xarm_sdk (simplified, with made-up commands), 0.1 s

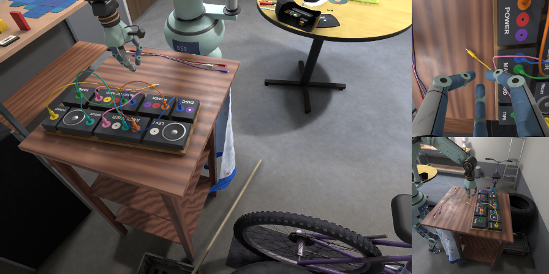R 517 -12 994, -5 13 -99, 84 -52 -11, 21, tips 0 -18 147, 16 9 147, -16 9 147. Base. Camera 1146 456 1478, -60 -21 -77, -27 96 -5
arm.set_servo_cartesian([516.5, -11.6, 994.0, -173.6, -5.1, 57.6])
arm.set_gripper_position(126)
arm.move_thumb(0.0, -18.4, 146.6)
arm.move_index(15.9, 9.2, 146.6)
arm.move_middle(-16.3, 9.3, 146.6)
base.move(0.0, 0.0, 0.0)

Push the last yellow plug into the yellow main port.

arm.set_servo_cartesian([494.5, 10.1, 959.1, -168.5, -3.1, 49.8])
arm.set_gripper_position(124)
arm.move_thumb(0.0, -18.3, 146.5)
arm.move_index(15.6, 9.0, 146.4)
arm.move_middle(-16.6, 9.6, 146.7)
base.move(-0.1, 0.0, 0.0)
